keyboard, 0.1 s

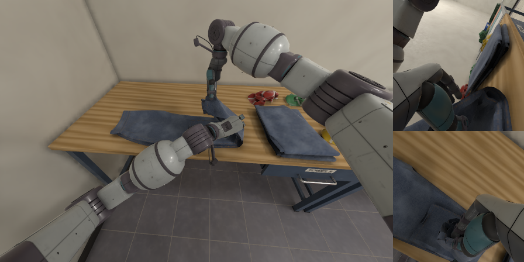R 71 330 563, -6 71 -70, 6 70 71, 0, tips 21 46 154, 31 63 155, 6 62 155. L 167 432 456, 25 67 70, -83 52 -19, 40, tips 22 -28 153, 30 -88 154, 5 -88 154. Base. Head 5 45. Camera 1325, 0 71 71, 100 0 0

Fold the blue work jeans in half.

L> f1 w1
